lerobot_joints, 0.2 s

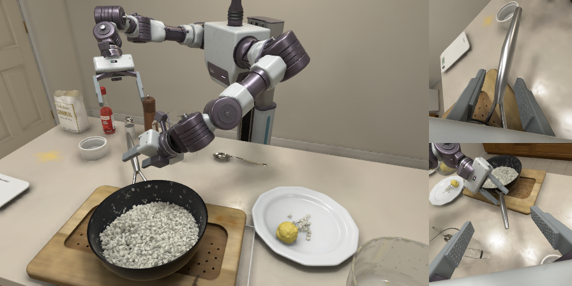R joints 99 -5 -73 54 -58 17 -105, 603 253 234, 9 79 -60, 99 -12 -1, 104. L joints -54 121 19 76 7 45 -141, 624 402 112, 49 -64 -59, -78 -1 -63, 50. Torso joints 700. Camera 747 1030 544, -44 -73 -52, -87 50 3
{"right_j1.pos": 99.0, "right_j2.pos": -5.0, "right_j3.pos": -73.4, "right_j4.pos": 53.6, "right_j5.pos": -57.6, "right_j6.pos": 17.0, "right_j7.pos": -105.5, "right_grip.pos": 100, "left_j1.pos": -53.6, "left_j2.pos": 120.5, "left_j3.pos": 19.4, "left_j4.pos": 76.4, "left_j5.pos": 7.3, "left_j6.pos": 45.4, "left_j7.pos": -140.6, "left_grip.pos": 48, "t1.pos": 699.9}

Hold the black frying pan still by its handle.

{"right_j1.pos": 99.0, "right_j2.pos": -5.0, "right_j3.pos": -73.3, "right_j4.pos": 53.7, "right_j5.pos": -57.6, "right_j6.pos": 17.0, "right_j7.pos": -105.4, "right_grip.pos": 100, "left_j1.pos": -55.3, "left_j2.pos": 121.1, "left_j3.pos": 20.3, "left_j4.pos": 76.4, "left_j5.pos": 8.1, "left_j6.pos": 44.2, "left_j7.pos": -140.1, "left_grip.pos": 48, "t1.pos": 699.9}
